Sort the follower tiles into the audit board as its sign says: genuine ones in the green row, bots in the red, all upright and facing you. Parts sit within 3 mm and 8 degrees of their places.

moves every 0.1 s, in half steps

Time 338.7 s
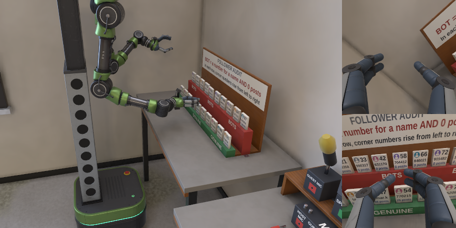C525 R541667651596500528528499404016t500484644i512518646m488518646e411638617 L500615789598494520517574435065t500542645i512459647m488459647e399640723

R566472644
R567478620
R559486580
R542490545502498500500t500499500
hold
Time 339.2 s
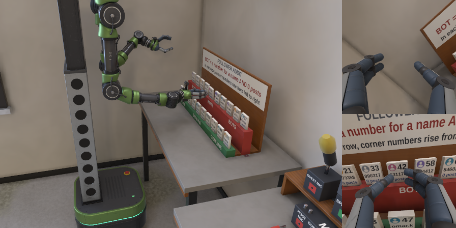C525 R553663670596500528528500404022t500480646i512519646m488519646e424639615 L500615789598494520517574435065t500542645i512459647m488459647e399640723

R509496506500498500500
hold
hold
hold
hold
R510498502
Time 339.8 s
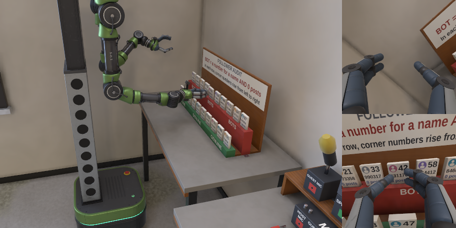C525 R554663671596500529529500404022t500480646i512519646m488519646e426640615 L500615789598494520517574435065t500542645i512459647m488459647e399640723

R519498505
R527498509
R531498510
R527500509
R523498506
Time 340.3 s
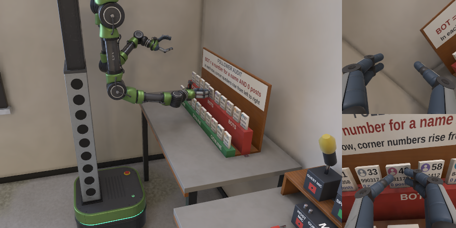C525 R559663672596500529529500404022t500480646i512519646m488519646e431640617 L500615789598494520517574435065t500542645i512459647m488459647e399640723

R517500504
R514498503
R510498502
R506500501
hold
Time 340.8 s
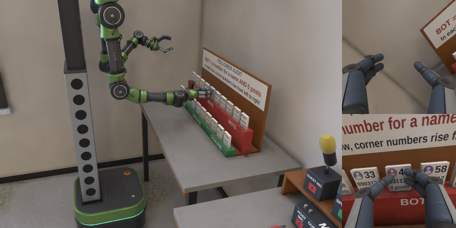C525 R562663673596500529529500404022t500480646i512519646m488519646e434640617 L500615789598494520517574435065t500542645i512459647m488459647e399640723

hold
hold
R493498496t500496500i500504500m500505500
R485498494t500487500i500513500m500513500
R470498488t500479500i500521500m500521500
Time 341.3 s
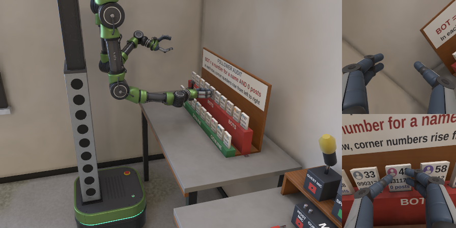C525 R561663673596500529529500404030t500476646i512523646m488523646e433640617 L500615789598494520517574435065t500542645i512459647m488459647e399640723

R450496484
R427492478
R408488471
R391484467
R381478463
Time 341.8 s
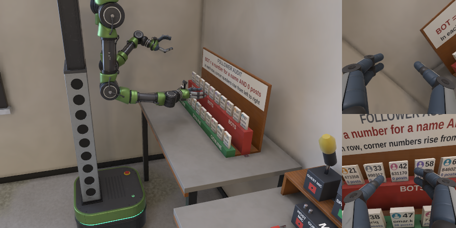C525 R547662669596500529529500404064t500459646i512540646m488540646e419639613 L500615789598494520517574435065t500542645i512459647m488459647e399640723

R380476462
R385474464
R404476470
R427482478
R456488487
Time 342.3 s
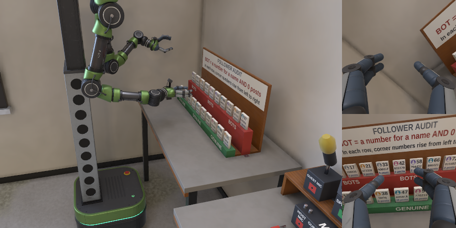C525 R526658662596500529529500404065t500459646i512540646m488540646e398634608 L499615789598494520518574435065t500542645i512459647m488459647e399640723

R477494492
hold
hold
hold
hold
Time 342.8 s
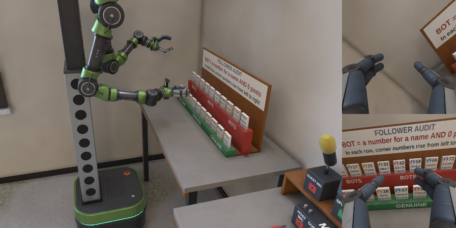C525 R524657662596500529529500404065t500459646i512540646m488540646e396633608 L500615789598494520517574435065t500542645i512459647m488459647e399640723

hold
hold
hold
hold
hold
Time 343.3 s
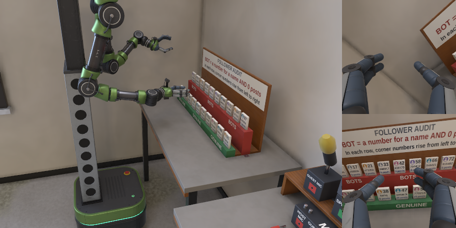C525 R524657662596500529529500404065t500459646i512540646m488540646e396633608 L500615789598494520517574435065t500542645i512459647m488459647e399640723

done
